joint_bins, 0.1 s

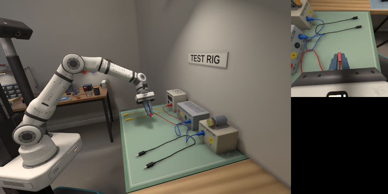R joints -35 36 82 -41 71 111, 631 231 93, 32 -54 -78, -86 -52 1, 11. Torso joints 362. Camera 760 -465 442, -19 92 -33, 98 17 -9

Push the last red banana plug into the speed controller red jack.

129 124 135 123 108 110 1 128
